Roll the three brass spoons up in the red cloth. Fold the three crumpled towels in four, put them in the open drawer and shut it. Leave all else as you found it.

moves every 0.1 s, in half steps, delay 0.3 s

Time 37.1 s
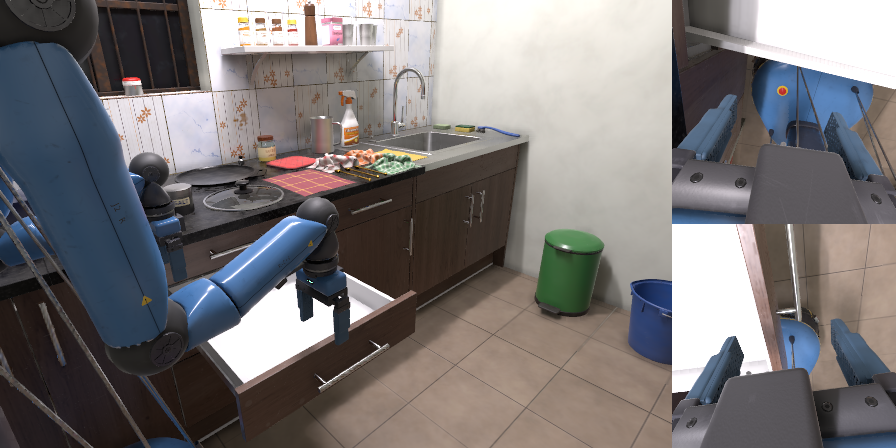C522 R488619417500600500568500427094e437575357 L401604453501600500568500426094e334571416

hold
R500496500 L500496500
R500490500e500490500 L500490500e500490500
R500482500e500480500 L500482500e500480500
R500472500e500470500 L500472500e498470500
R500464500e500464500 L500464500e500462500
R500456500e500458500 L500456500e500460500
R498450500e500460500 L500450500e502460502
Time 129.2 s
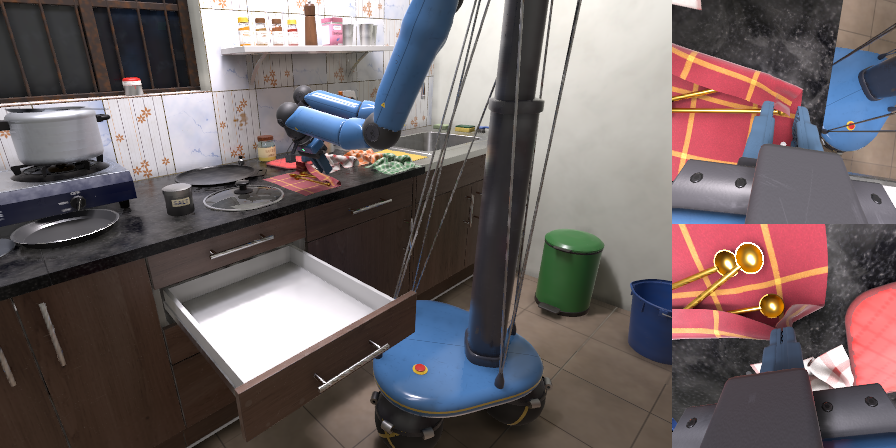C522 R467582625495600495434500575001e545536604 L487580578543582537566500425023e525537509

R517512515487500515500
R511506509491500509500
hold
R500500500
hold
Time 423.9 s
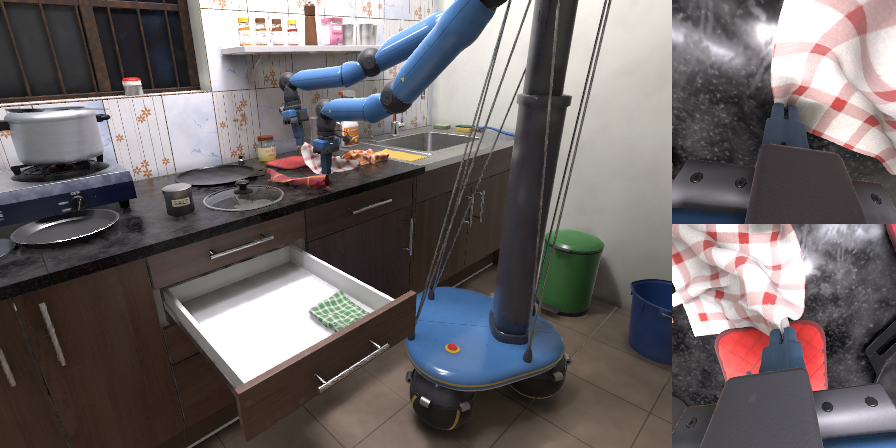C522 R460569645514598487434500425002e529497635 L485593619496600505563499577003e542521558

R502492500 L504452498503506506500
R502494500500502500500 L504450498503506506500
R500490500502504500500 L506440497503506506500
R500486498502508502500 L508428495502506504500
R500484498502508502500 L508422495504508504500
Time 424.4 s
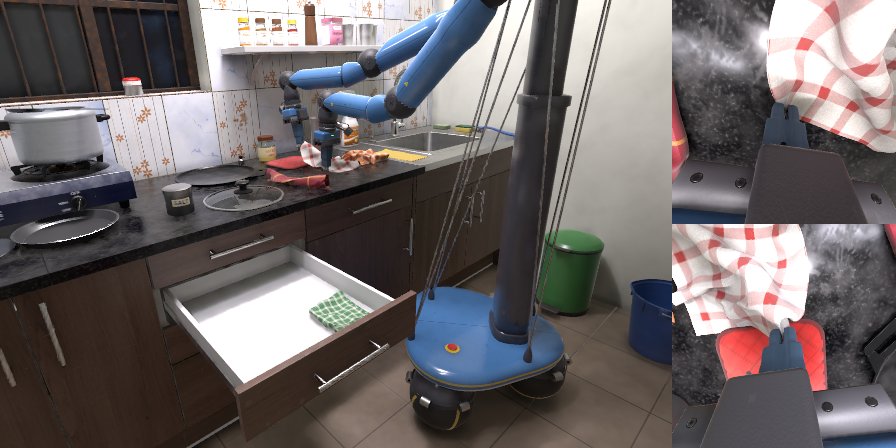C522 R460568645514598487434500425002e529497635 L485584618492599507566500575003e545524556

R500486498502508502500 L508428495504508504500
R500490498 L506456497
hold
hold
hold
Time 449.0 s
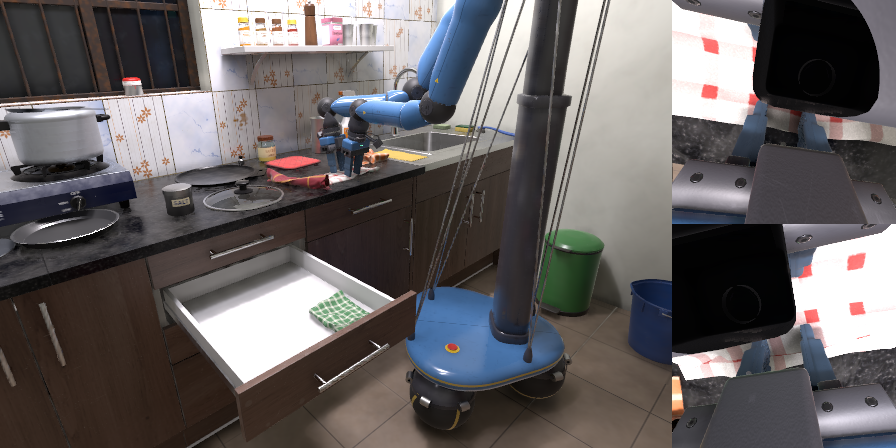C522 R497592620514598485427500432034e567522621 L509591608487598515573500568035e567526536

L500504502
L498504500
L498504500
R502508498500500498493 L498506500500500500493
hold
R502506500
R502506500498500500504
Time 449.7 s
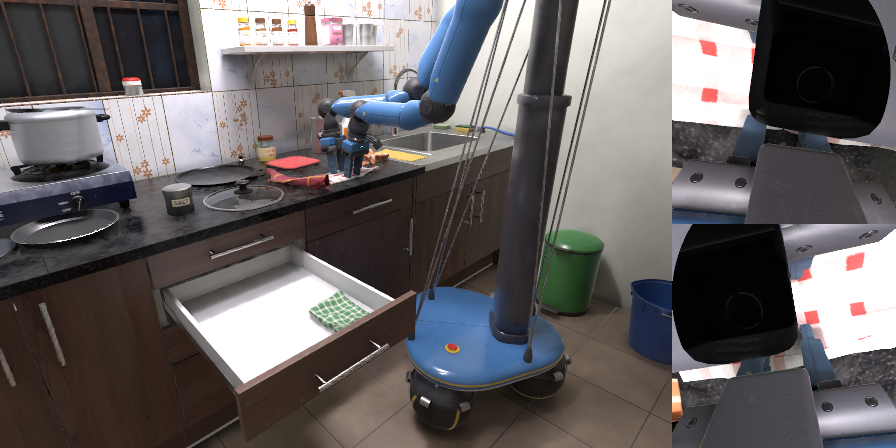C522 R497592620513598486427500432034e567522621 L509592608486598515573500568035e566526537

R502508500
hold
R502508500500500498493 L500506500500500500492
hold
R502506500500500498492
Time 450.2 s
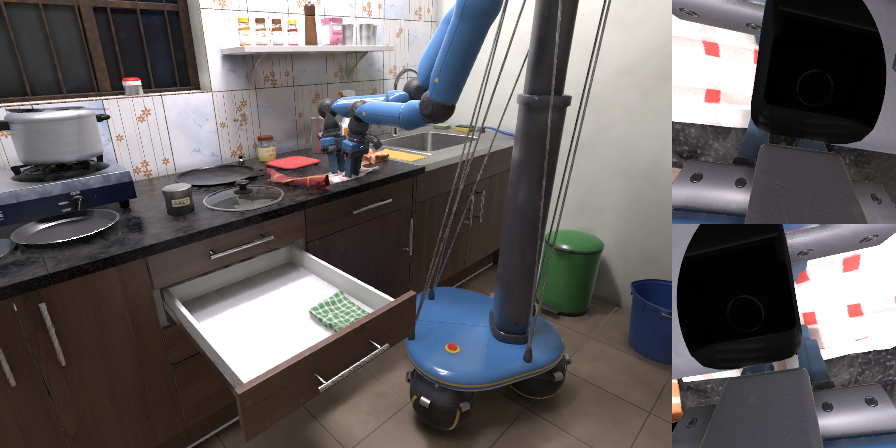C522 R497592620513598485427499432028e567522621 L509592608486598515573500568028e566526537

hold
R500508500500500500493 L500506498498500498493
hold
L500506500500500500500
hold
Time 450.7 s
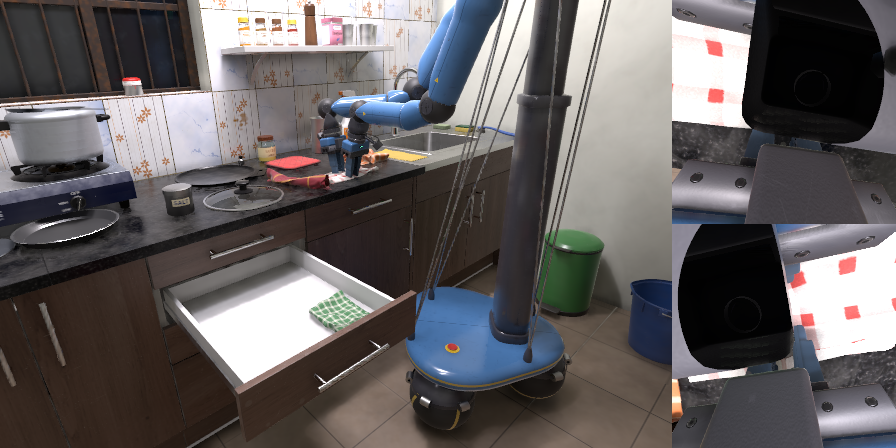C522 R497592620513598486427500432021e567522621 L509592608486598515573500568021e566526537

R502506500500500498494 L500508498500500500494
hold
R502508502500500498497
hold
L500506498500500500495
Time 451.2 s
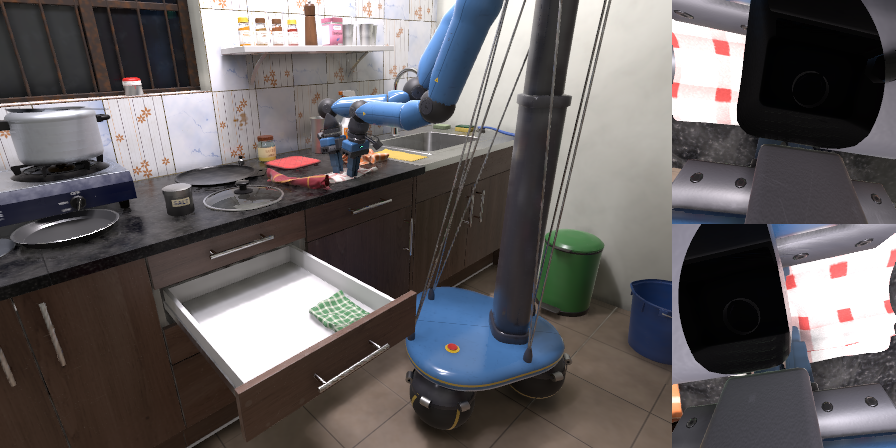C522 R497592619513598486427500432008e567522621 L509592608486598515573500568007e566526537

hold
L500508500
L500508500498500498500
hold
hold
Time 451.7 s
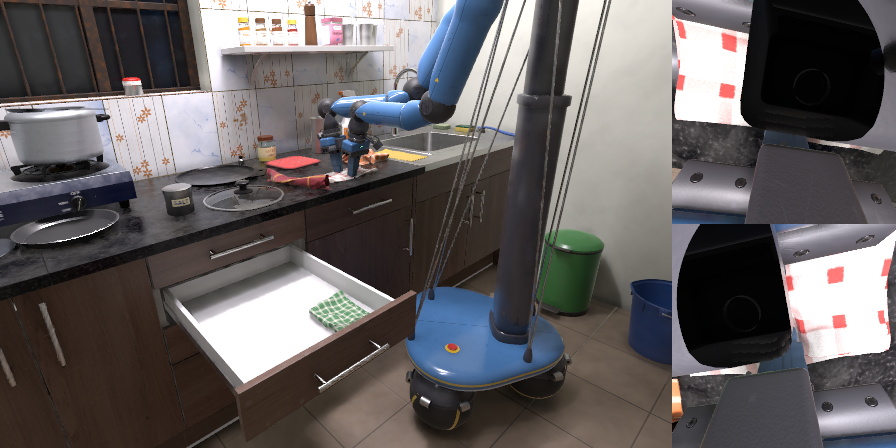C522 R497592620514598486427500432004e567522621 L509592608486598516573500568002e566526537

L500506498
hold
hold
L500508498
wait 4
R502510500
L500506498
R502508502
L500508500
hold
hold
L500506498
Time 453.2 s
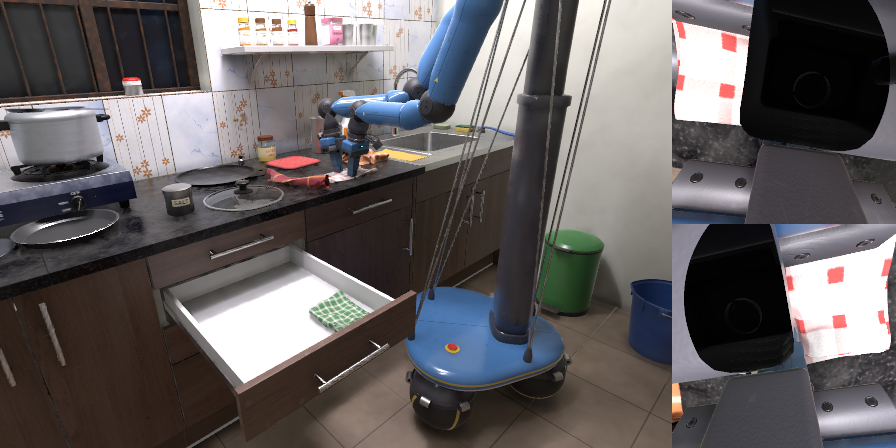C522 R497592620514598486427500432004e567522621 L509592608487598515573500568002e566526537

hold
hold
L500508498
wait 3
R502510500
L500506498
R502508500
hold
L500508500
hold
hold
L500506498
hold
hold
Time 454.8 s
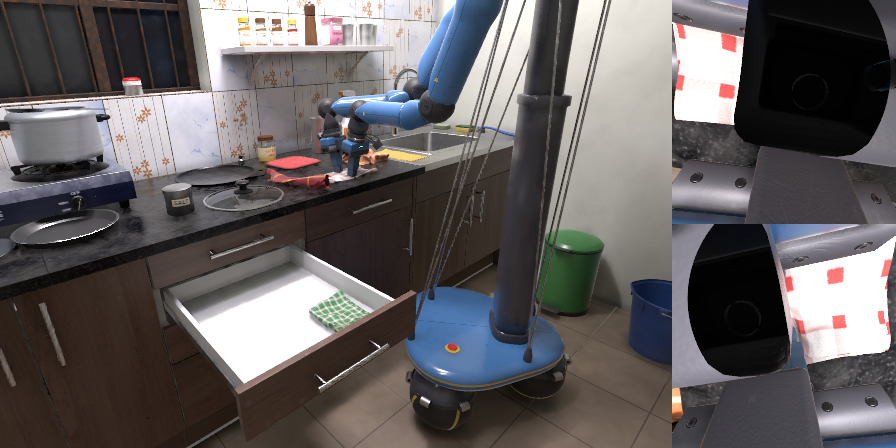C522 R497592619514598486427500432004e567522621 L509592608487598515573500568002e566526537

L500508498
hold
hold
hold
hold
hold
L500506498
hold
hold
L500508498
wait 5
L500506498
hold
hold
hold
R500506502 L500504498
R500504502 L500502498
R502502500 L500500500
R502500500 L500498500
hold
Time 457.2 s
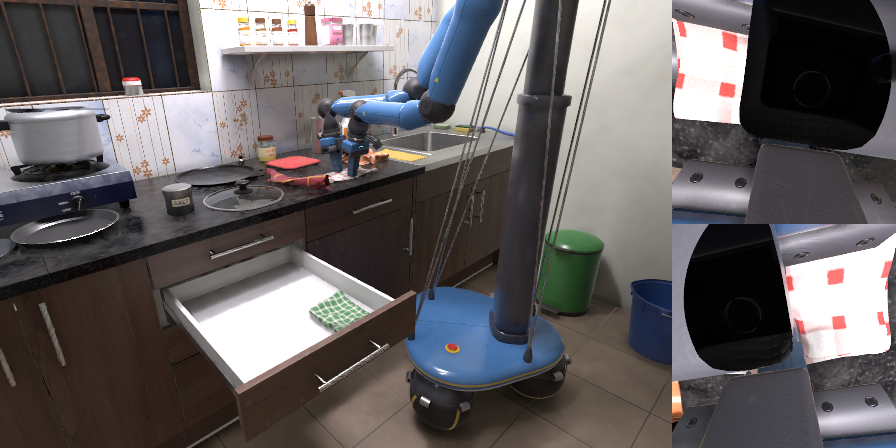C522 R497592620514598486427500432004e567522621 L509592608487598515573500568002e566526537

R500496500 L500496500
R500486500 L500486500
R500478500 L500476498
R498474502 L502472498
R498472502 L502474500
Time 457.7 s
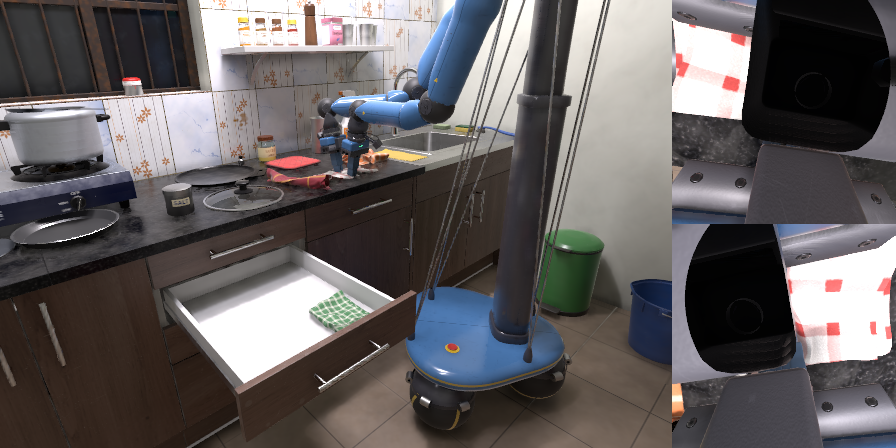C522 R497592620514598486427501432003e567522621 L509591608487598515573500568002e566526537

R498472500 L502474500
R500476500 L502474500
R500486500 L502486498
L500496498
hold
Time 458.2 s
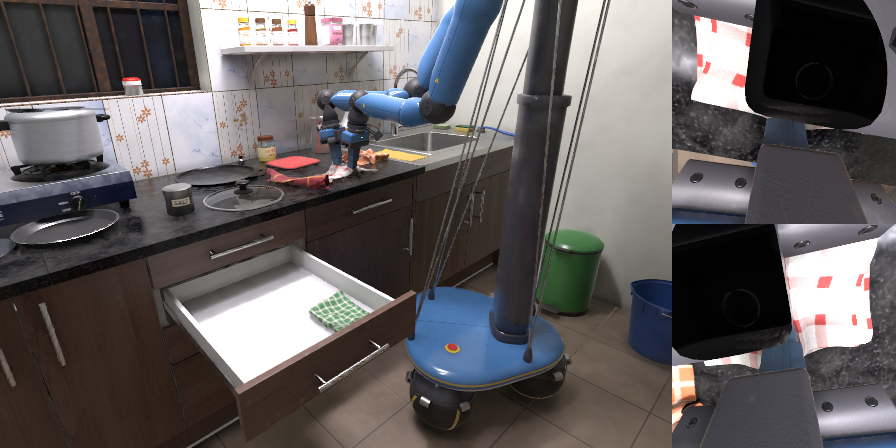C522 R497584620514598486427501432003e568523621 L509584608487598515573500568002e567526536

hold
hold
R502476500498500502500 L502478498498500502500
R504454500496502504500 L504458496498502504500
R506448499496504504500 L505450494498504502500
R508452497496504504500 L505452492496504502500
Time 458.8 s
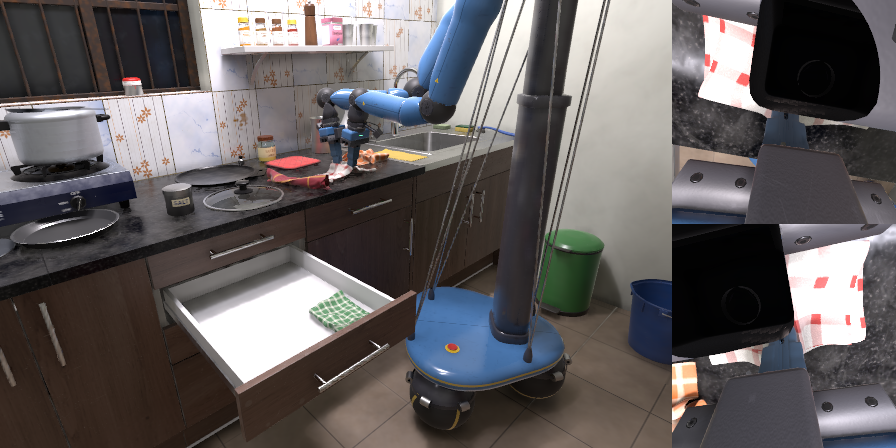C522 R496583620514598486427501432003e568522621 L509583607487598515573500568002e567526536

R510460497495506506500 L505460492493506507500
R510468497493508509500 L507468491491508511500
R510470495491508511500 L507470491491508511500
R512470495491508511500 L509470491491508511500
R512470497491508511500 L509470491489508511500
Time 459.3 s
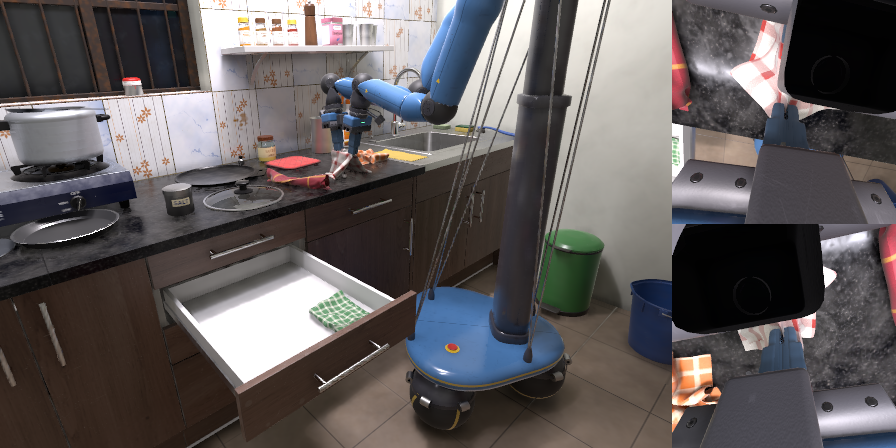C522 R498570619508598482424494435003e572524621 L510571606483598512576505565002e568527536

R510472497491508511500 L507472491491508511500
R506484497 L503484494495504506500
R500496500498502502500
R498500500
L500500500
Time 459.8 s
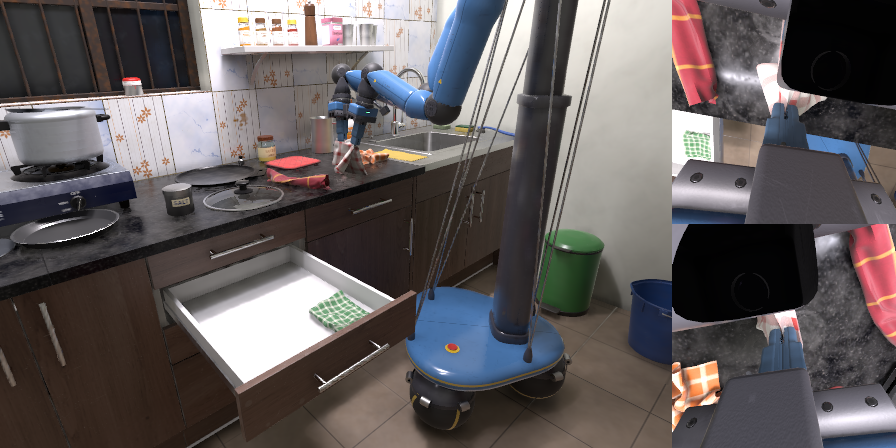C522 R501562618496596473421481442003e579527622 L512562603473596506579519558002e570527536

hold
hold
hold
hold
hold
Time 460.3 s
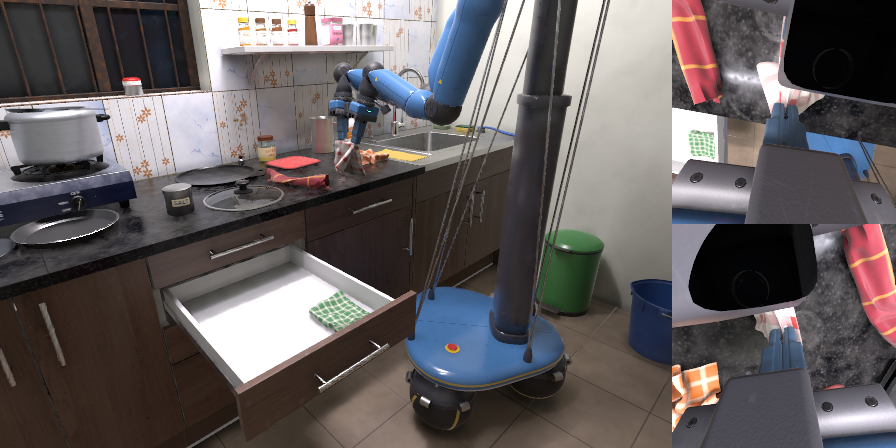C522 R501562618495596472421479443003e580527622 L512562603472596505579520558002e571527536

hold
hold
hold
hold
hold
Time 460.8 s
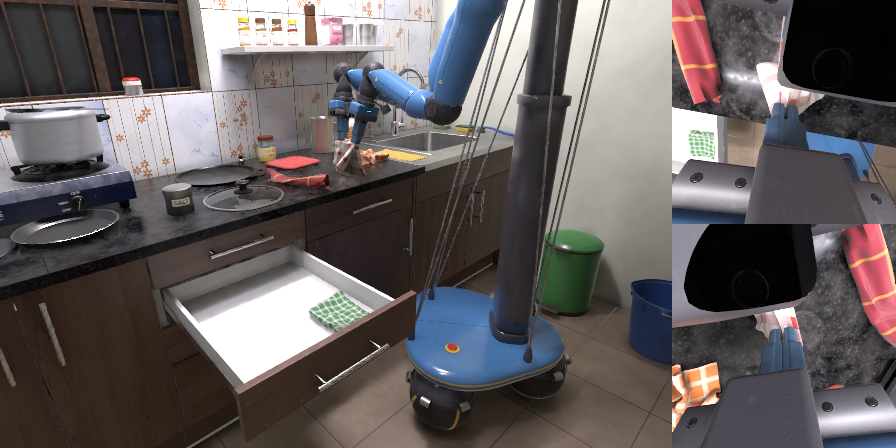C522 R501562618495596472421479443003e580527622 L512562603472596505579520558002e571527536

hold
hold
hold
hold
R496488498497512506500 L490488495497514506500
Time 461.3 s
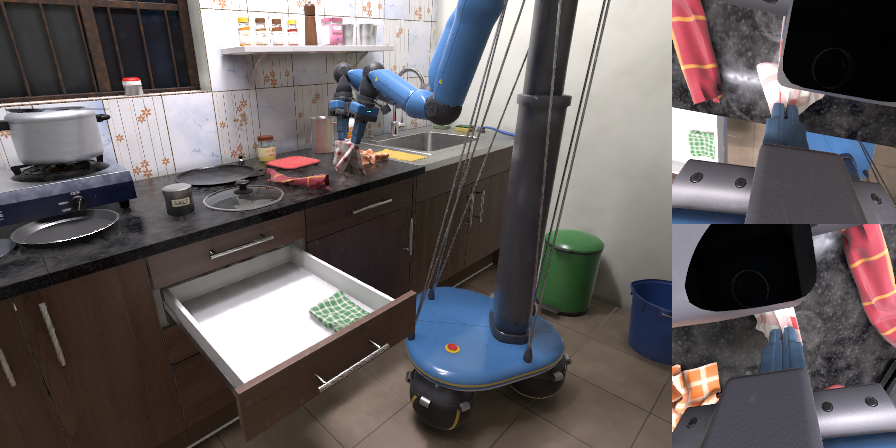C522 R501562618495596472421479443003e580527622 L512562603472596505579520558002e571527536

R492478495495524512500 L479476490493526511500
R492474495495528512500 L475472488493528513500
R492474495493530513500 L475472488493528515500
R492474495493530513500 L475474488491528515500
R490474495493528513500 L473474488493528513500
R483482491495528510500 L465482487497530510500
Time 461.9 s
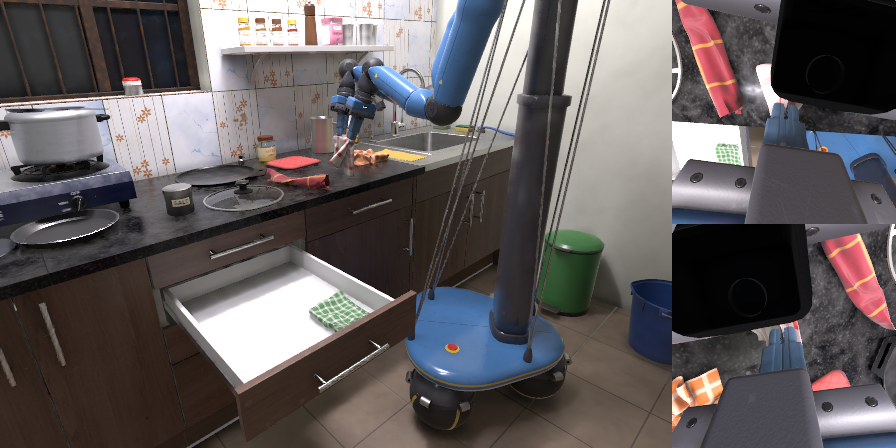C522 R500557617483594470414471458003e583528621 L508557601466594507586529542002e570528535

R475490486499530506500 L457490486499530506500
R471494484500530504500 L452494482498530504500
R471494486500530504500 L452494482500530504500
R473494486500530504500 L454494484500530504500
R475494486500526504500 L459492486500528504500
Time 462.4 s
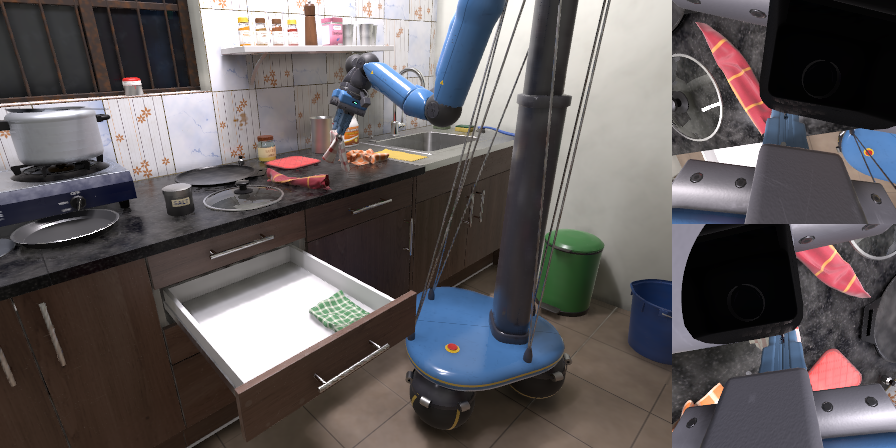C522 R495552615466591474409462485003e588530620 L498552597460591514591538515002e569528532

R485496491500516502500 L475494490500516502500
hold
hold
hold
hold
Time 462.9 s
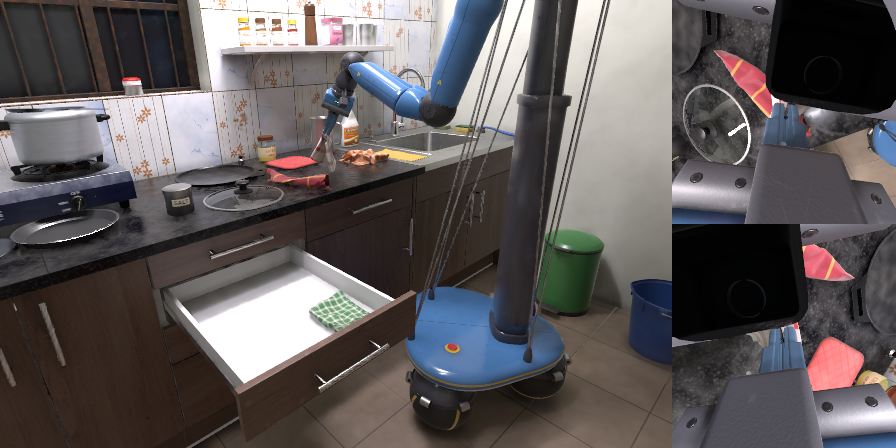C522 R489551612459590483409459505003e586529618 L488551594462590522591541495002e565528530

L500500500
hold
B501502504
B504505514
B507509526
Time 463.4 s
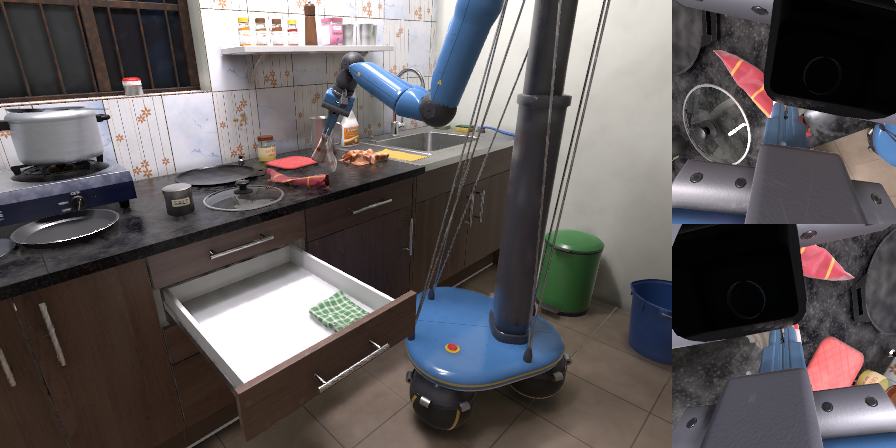C522 R489551612459590483409459505003e586529618 L488551594461590522591541495002e565528530

B509513537
B511517547
B513520556
B515523563
B516524569
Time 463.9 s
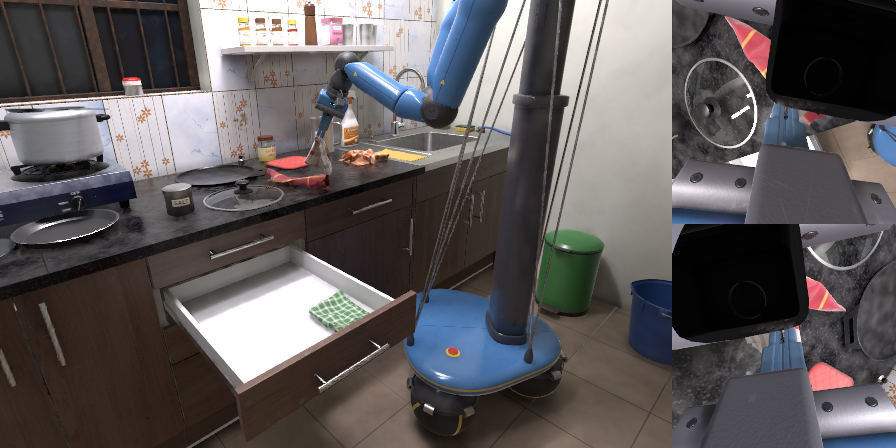C522 R481551596461589479409459497003e579529612 L481551578459590518591541503002e564528524

B517526574
B517527575
B517527575
B517526574
B517525571
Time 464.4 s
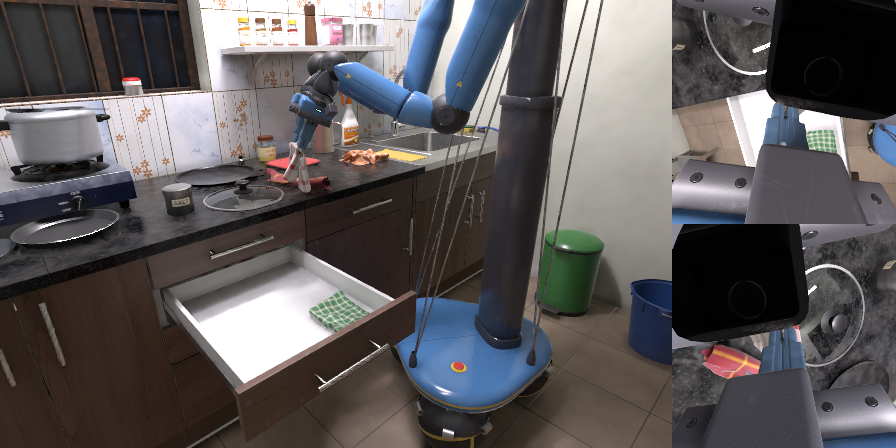C522 R464551541469590468414459470003e552529583 L470551524456590506587540529002e566528495

B516524566
B514521559
B511518550
B510514541
B508510530
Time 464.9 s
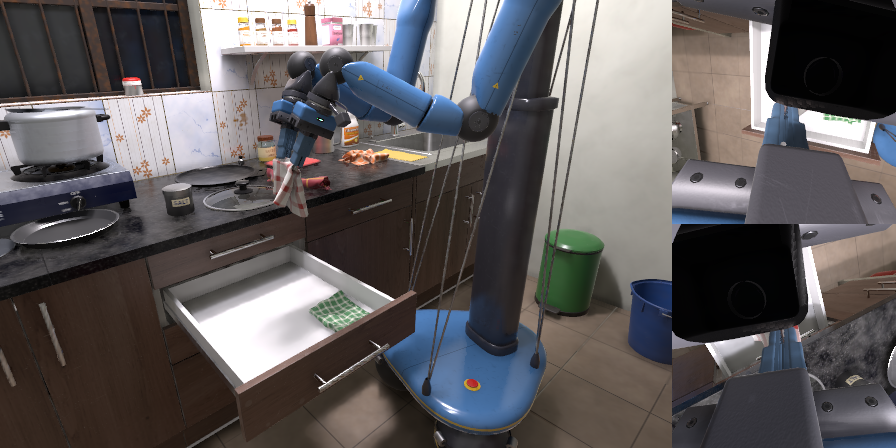C522 R463551493477590462423460450003e540529559 L473551478456590496577540549002e572528475

B505506519
hold
hold
hold
hold
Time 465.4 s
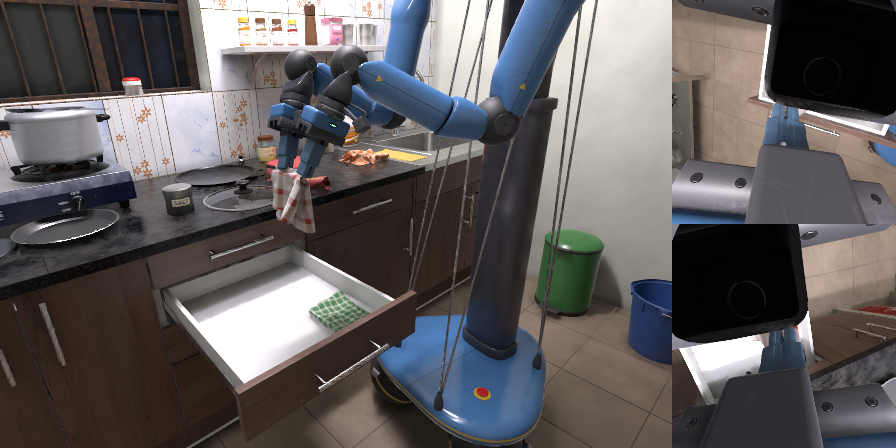C522 R467551470482590460430460441003e534529541 L479551456457590490570540558002e579528463

hold
hold
hold
hold
hold
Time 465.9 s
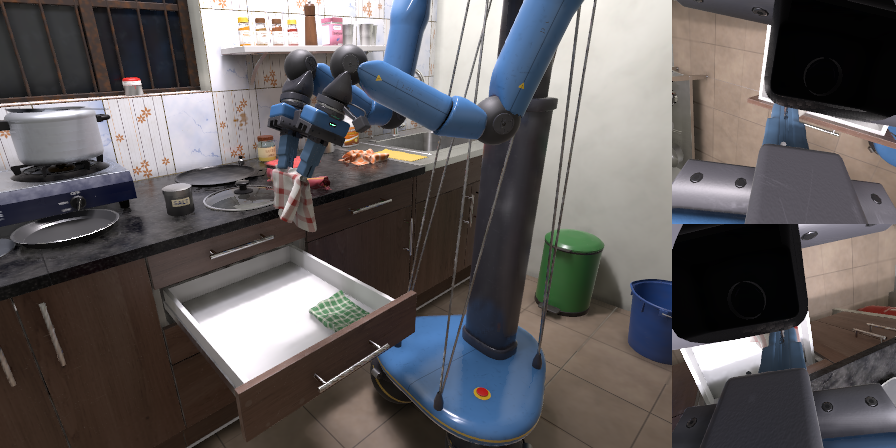C522 R467551471482590459430459442003e535529542 L479551457457590490570541558002e579528463

hold
hold
hold
hold
hold
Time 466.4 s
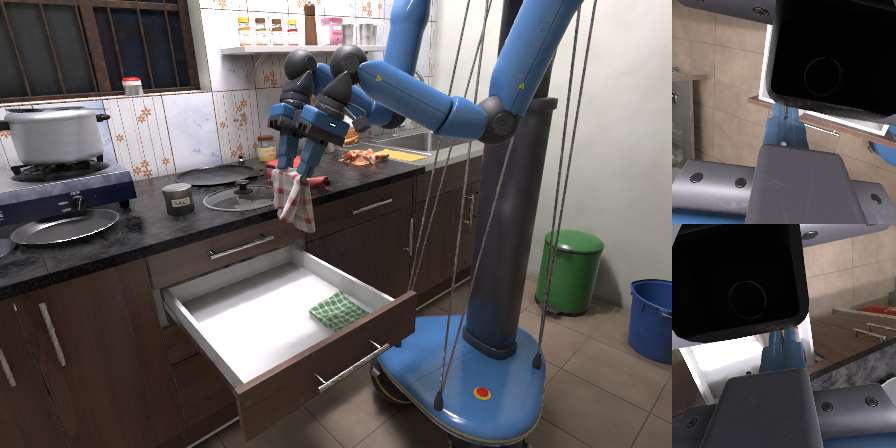C522 R467551471482590459430459442003e535529542 L479551457457590490570541558002e579528463

hold
hold
hold
hold
hold
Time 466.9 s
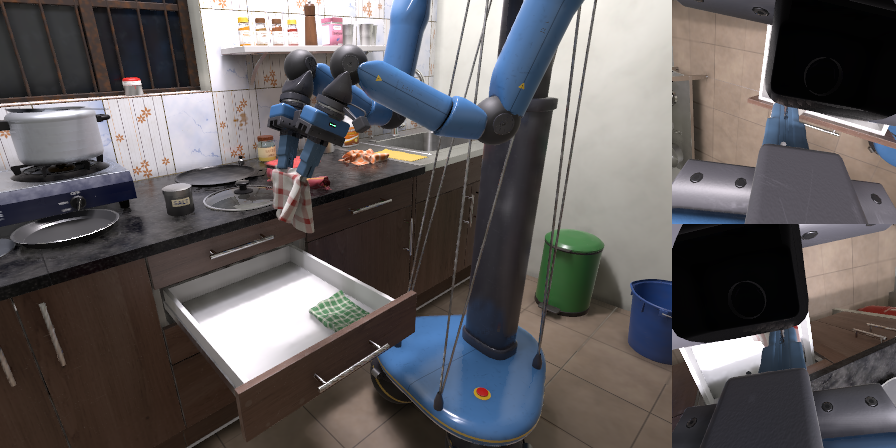C522 R467551470482590459430459442003e535529542 L479551457457590490570541558002e579528463

hold
hold
hold
hold
hold
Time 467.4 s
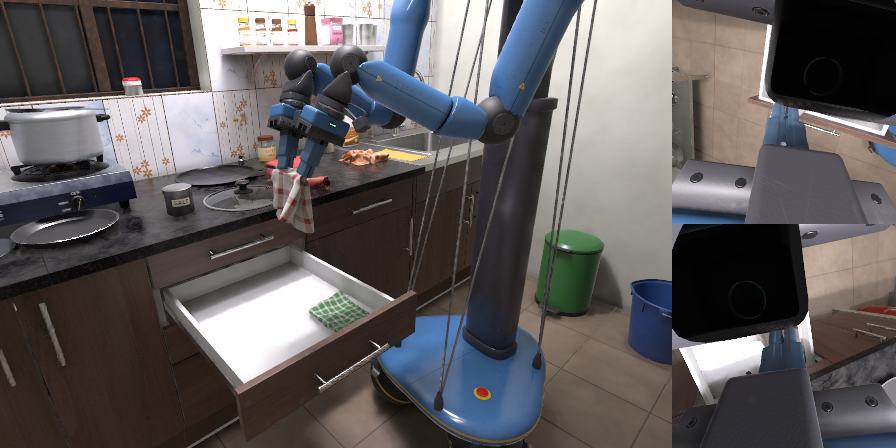C522 R467551470482590459430459442003e535529542 L479551457457590490570541558002e579528463

hold
R474498480496500504500 L474498478496500504500
R448498458493500509500 L448498458493500509500
R438500451493500509500 L440500451493500509500
R438500451493500509500 L437500449493498509500
R440498451491500511500 L437496449491498511500
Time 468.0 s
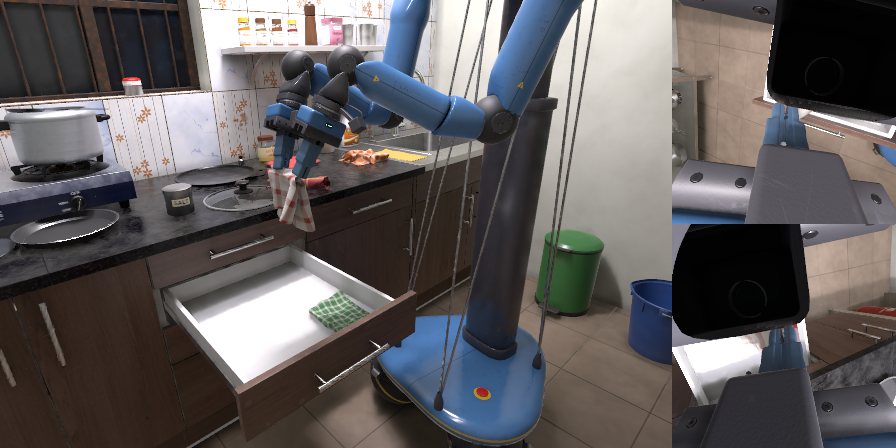C522 R464551467480588458431457442003e533529540 L475551454455588488570543557002e577527463

R440496453491500511500 L442494451491500511500
R440494453491500511500 L442496453491500511500
R442496453491500511500 L442496453491500511500
R440498453491500511500 L440496451491500511500
R440498453493500511500 L440498451491498511500
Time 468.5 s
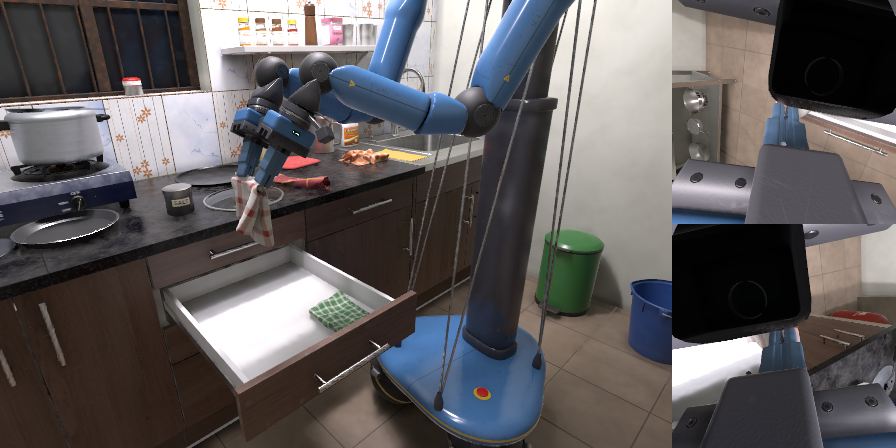C522 R446551454473583451435447446003e523524532 L458551440448583482565553554002e567523459

R440496451493500511500 L440496451491498511500
R440496451491500511500 L442496453491500511500
R440496453491500509500 L442496453493500511500
R440496455491500509500 L440494451493500511500
R440496453491500511500 L440494451491500511500
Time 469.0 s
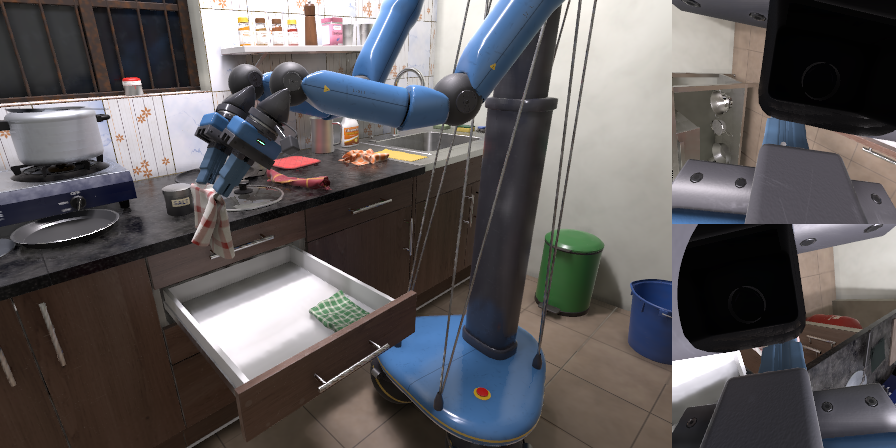C522 R429550440465576445441437450003e512517524 L441550427440576475559563550002e556516455

R442496453491500511500 L442496453491500511500
R446496458493500509500 L448496458493500509500
R453496464495500508500 L453496462493500509500
R463496471495500506500 L463496469495500506500
R483498487 L483496485
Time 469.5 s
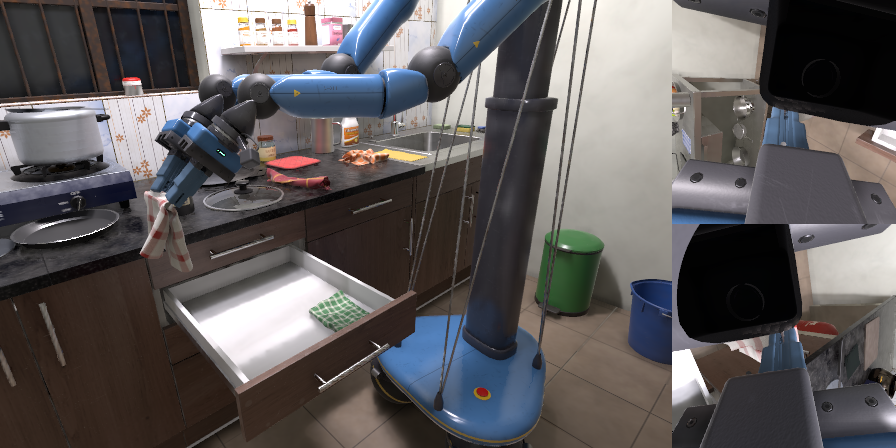C522 R413550427459568439447428455003e500504514 L424550414433568470553572545002e543504449

R496498498
R500498502500500502500
hold
hold
hold
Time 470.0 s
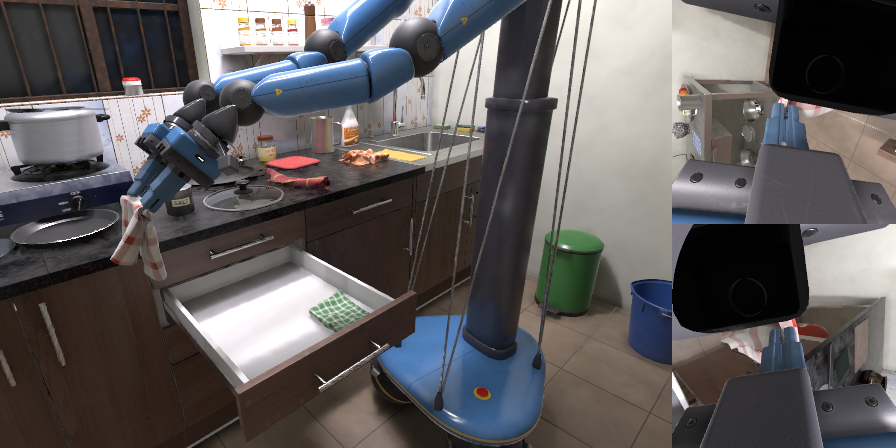C522 R406550422457565437449425457003e492490508 L418549409431565468551575543002e534492446

hold
R500502500 L500502500
R502508500e500512500 L502508500e502512502
R502516500e502524502 L502518500e502526502
R500528502e500534502 L500528500e502534502
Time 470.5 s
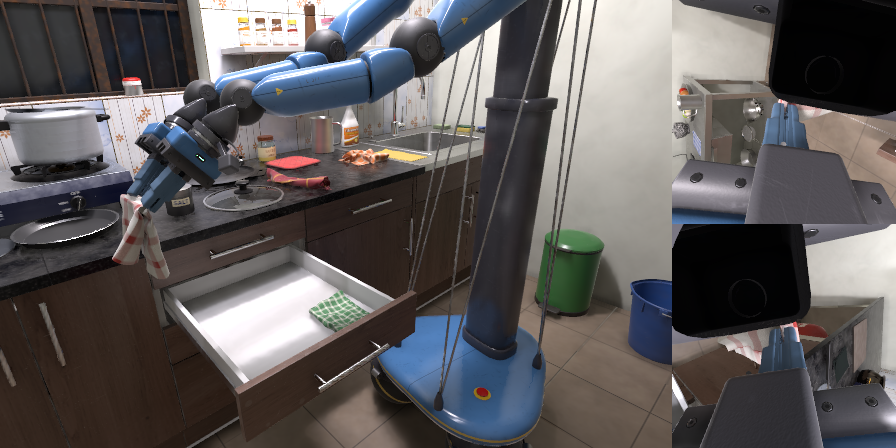C522 R406550422457565437450425457003e492490508 L418550409431565468551575543002e534492446

R498536500e500538500 L498536500e500538502
R500546500e498540498 L500546500e500542500
R500552500e496532496 L500550500e496536500
R500548500e496530496 L500548500e496534500
R500540500e498538498 L500542500e500540500
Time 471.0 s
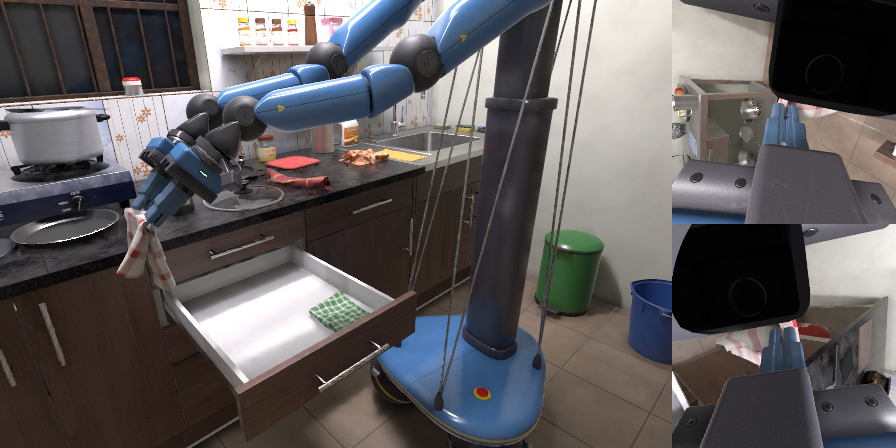C522 R407557422457565437450425457003e492497508 L418557409431565468551575543002e534499446

R502542500e500542500 L502542500e500544500
R502542502e500542500 L502542500e500542502
R500538500e500540500 L500538500e500540502
R500538500e500540500 L500538500e500542502
R500538500e500542500 L500538502e502544502
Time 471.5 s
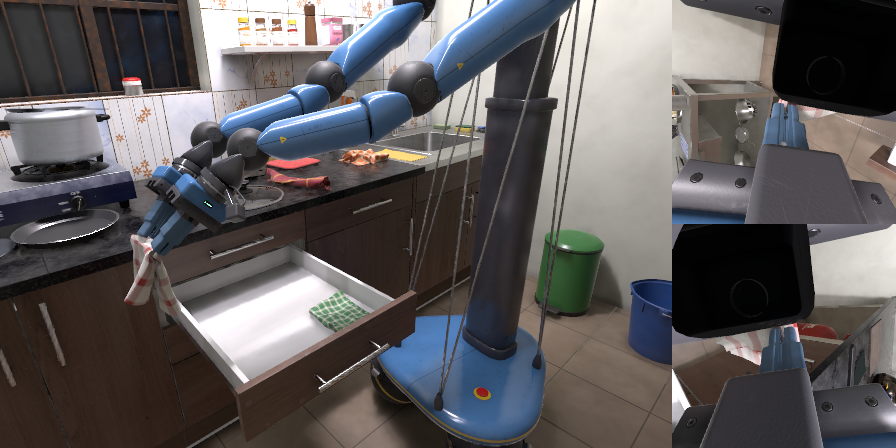C522 R407571422457565437450425457003e491507507 L418571409431565468551575543002e534510446

R500538502e500542500 L500540502e502544502
R500540502e500540500 L500542500e500540500
R500542500e500538500 L500540500e500540500
R500542500e500540500 L500540500e500542500
R500540500e500542500 L500540500e502544502
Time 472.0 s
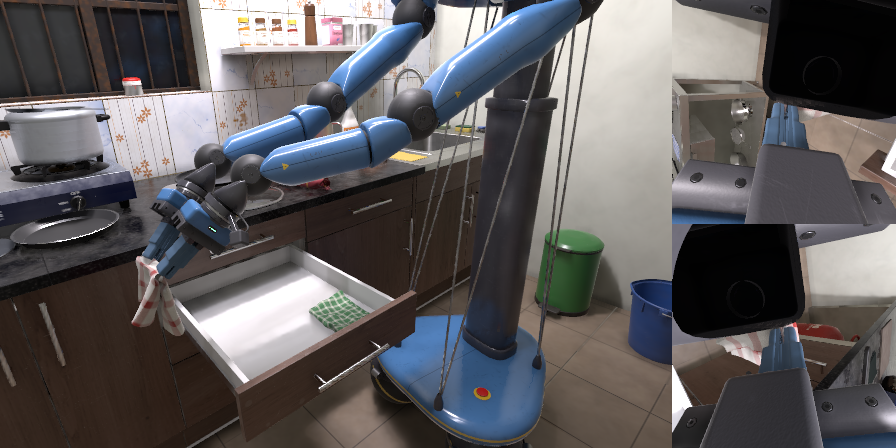C522 R406582422457565437450425457003e491519507 L418582409431565468551575543002e534521446

R500538500e502546502 L500538500e502546502
R500540500e500542500 L502542500e500544500
R502540500e500542500 L502540500e502542502
R500538500e500542500 L500538500e500542500
R500540502e500542500 L500540500e500542500
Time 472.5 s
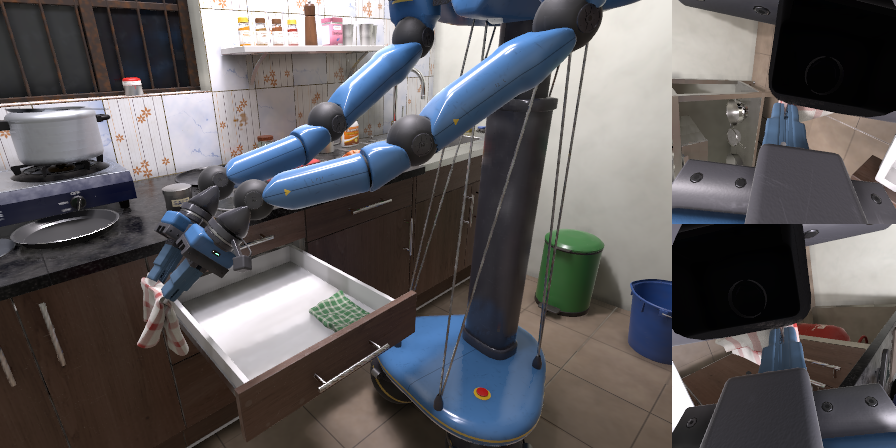C522 R406594422457565437450425457003e491531507 L418593409431565468551575543002e534533446

R500540500e500542500 L500540500e500542502
R500534500e504548502 L500534500e504548502
R500526500e506550503 L500526500e506548501
R502516502e504532504 L500516500e504530502
hold
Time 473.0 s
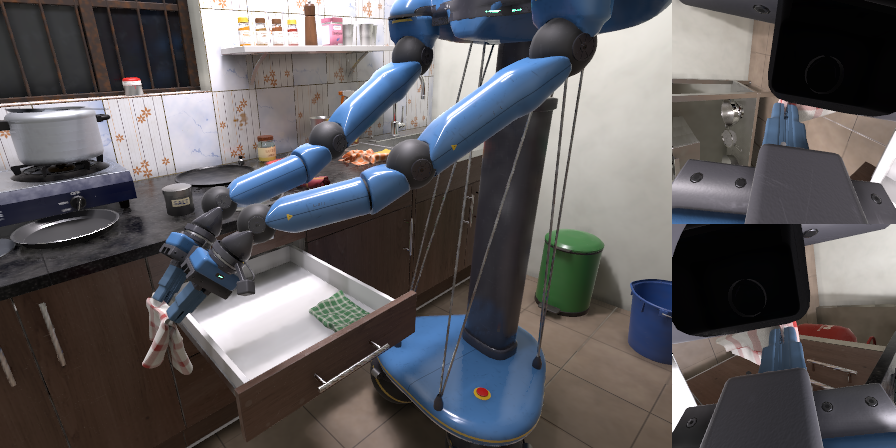C522 R406606422457565437450425457003e492545507 L418606409431565468551575543002e534547446

R500500500
hold
hold
hold
hold
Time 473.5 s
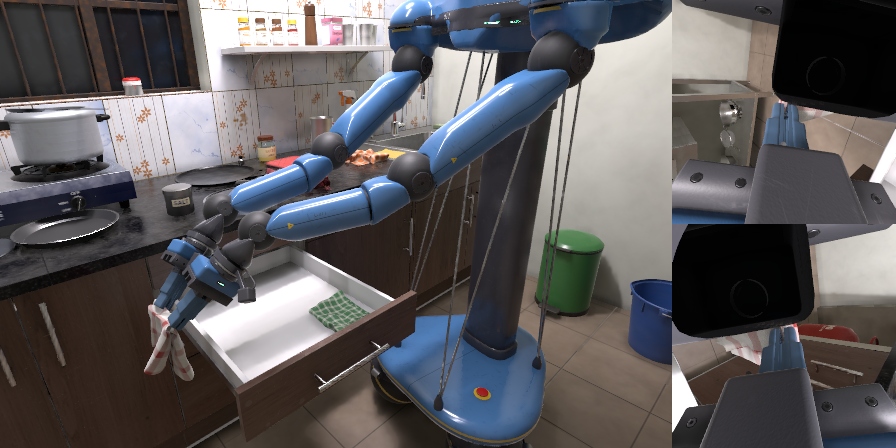C522 R406608422457565437450425457003e492549508 L418608409431565468551575543002e534551446

hold
hold
hold
hold
hold
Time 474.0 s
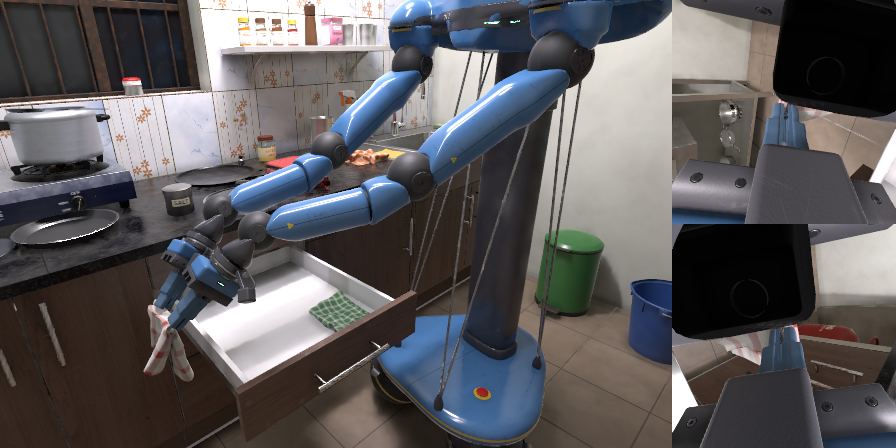C522 R406608422457565437450425457003e492549508 L418608409431565468551575543002e534551446

hold
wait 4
R502504500e502508502 L502506500e502510502
R502518500e502522502 L502518500e502524502
R500534500e500534500 L500534500e500536502
R498546500e498538498 L498546500e498540500
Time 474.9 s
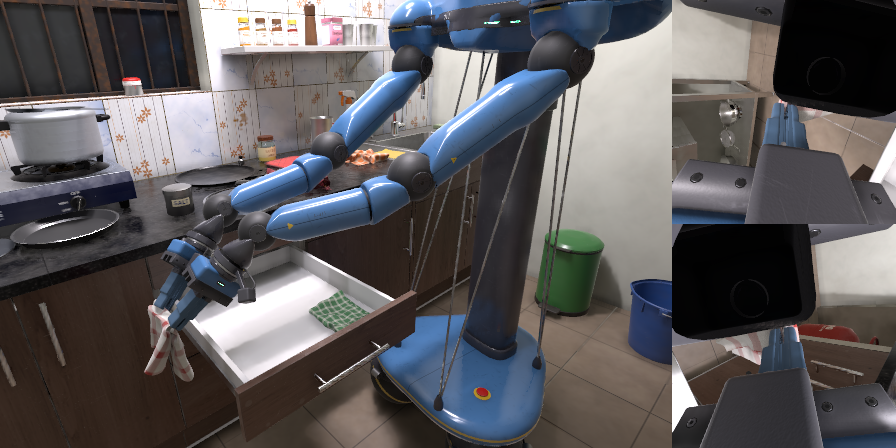C522 R407609422457565437450425457003e492550508 L418608409431565468551575543002e534551446

R498550500e496536498 L498550500e498540500
R500548500e498536498 L500548500e498540500
R500538502e500542500 L502540500e502544502
R502524502e504548504 L502524500e506546501
Re504528504 Le504526502
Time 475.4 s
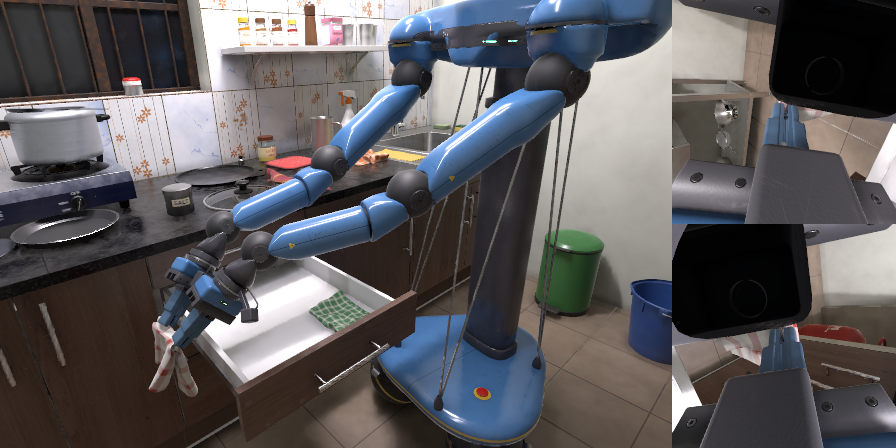C522 R406620422457565437450425457003e492558507 L418620409431565468551575543002e534560446

R500500500 L500500500
hold
hold
hold
hold
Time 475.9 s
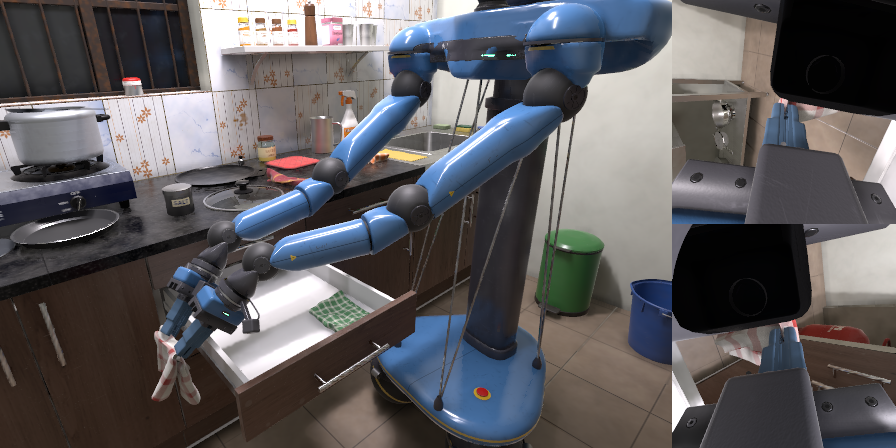C522 R407624422457565437450425457003e492565508 L418624409431565468551575543002e534567446

hold
hold
hold
hold
R515510513502500498500 L515510515
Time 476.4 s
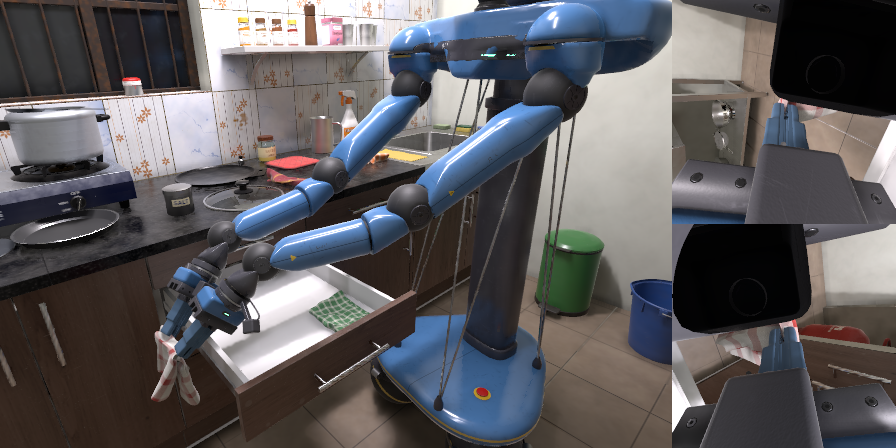C522 R407624422457565437450425457003e492565508 L418624409431565468551575543002e534567446

R530520527504500496500 L530520527502498498500
R535524533504500496500 L535522533504498496500
R535518533504500496500 L535520533504500496500
R541518537505500494500 L541520537505500494500
R546516542507500491500 L546518542507500491500
